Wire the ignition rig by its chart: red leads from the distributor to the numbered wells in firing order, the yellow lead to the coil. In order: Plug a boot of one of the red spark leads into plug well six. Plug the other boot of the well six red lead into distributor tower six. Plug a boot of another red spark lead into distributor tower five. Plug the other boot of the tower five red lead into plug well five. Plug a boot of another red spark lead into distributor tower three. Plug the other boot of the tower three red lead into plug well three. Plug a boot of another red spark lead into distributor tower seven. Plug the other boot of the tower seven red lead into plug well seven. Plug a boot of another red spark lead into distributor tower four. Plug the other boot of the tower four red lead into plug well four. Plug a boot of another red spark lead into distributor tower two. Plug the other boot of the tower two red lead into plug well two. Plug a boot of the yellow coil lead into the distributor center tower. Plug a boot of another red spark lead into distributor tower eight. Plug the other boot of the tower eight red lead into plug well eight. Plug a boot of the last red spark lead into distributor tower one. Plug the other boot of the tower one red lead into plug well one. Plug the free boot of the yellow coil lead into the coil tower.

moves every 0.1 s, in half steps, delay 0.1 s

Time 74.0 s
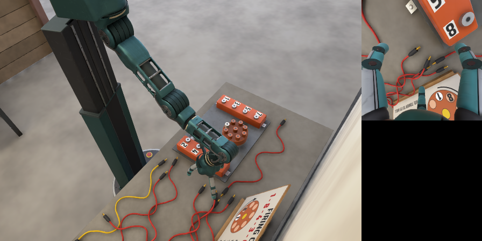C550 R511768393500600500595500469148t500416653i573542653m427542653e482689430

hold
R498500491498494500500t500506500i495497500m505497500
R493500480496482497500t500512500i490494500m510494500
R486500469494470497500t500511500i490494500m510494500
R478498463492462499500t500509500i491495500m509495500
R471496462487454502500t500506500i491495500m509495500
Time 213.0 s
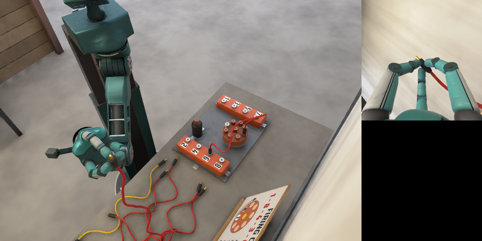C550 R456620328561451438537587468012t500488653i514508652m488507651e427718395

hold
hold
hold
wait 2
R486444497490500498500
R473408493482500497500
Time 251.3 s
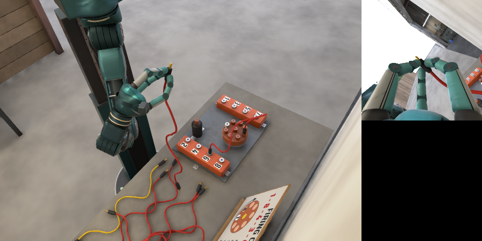C550 R481628399574482565514598512011t500488653i514508652m488507651e434699411

R510548532
R514536545
R516538546
R514548535
R512556521498500502500
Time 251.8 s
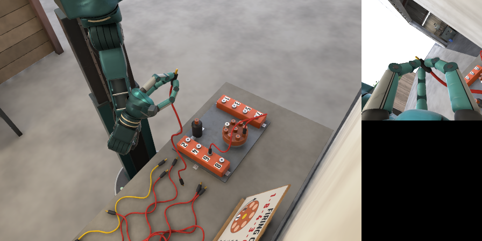C550 R484640408574482565514598512011t500488653i514508652m488507651e435707423

R516558513497500506500
R524552513492500513500
R534546516486500518500
R541540520482500521500
R545538523482500521500
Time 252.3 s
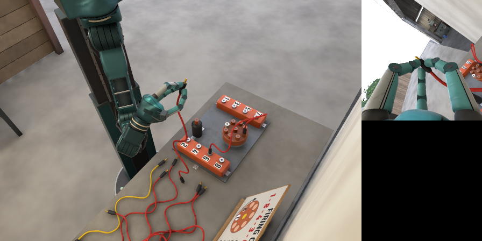C550 R491654413575494566504600505011t500488653i514508652m488507651e435710431

R544536525484500521500
R543536522484500521500
R537534521486500518500
R530526516489500514500
R517516509492500509500
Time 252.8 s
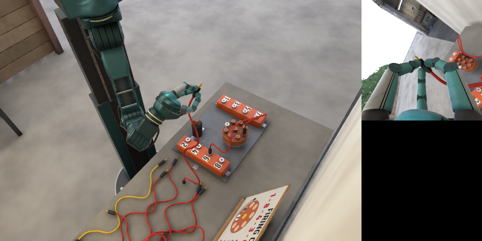C550 R501664419574516566487599491011t500488653i514508652m488507651e438710431

R506504503
R500500500
hold
hold
hold
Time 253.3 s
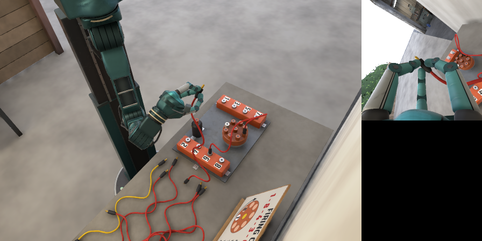C550 R503666420573520565484598488011t500488653i514508652m488507651e439709431

hold
hold
hold
hold
hold
